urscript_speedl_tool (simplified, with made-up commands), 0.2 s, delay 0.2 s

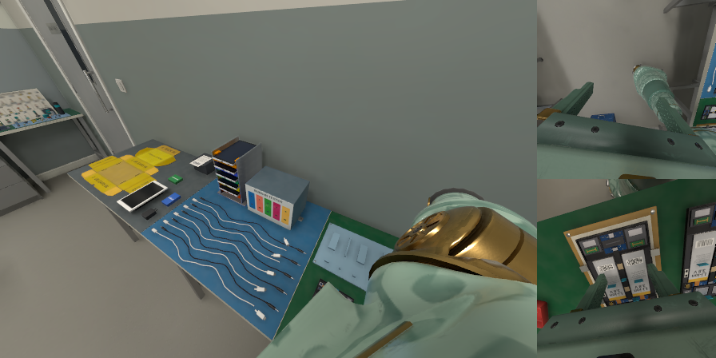R 339 698 63, 0 100 0, -85 0 53, 71. L -489 369 -108, 0 100 0, 79 0 62, 110. Base. Camera 1656, 0 62 78, 100 0 0

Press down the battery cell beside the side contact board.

right: speedl(in_tool([-0.013, 0.008, 0.009, 0.00, 0.01, 0.01]), a=5)
right: rq_move(255)
left: speedl(in_tool([0.000, 0.000, 0.000, 0.00, 0.00, 0.00]), a=5)
left: rq_move(0)
set_base([0.000, 0.000, 0.00])
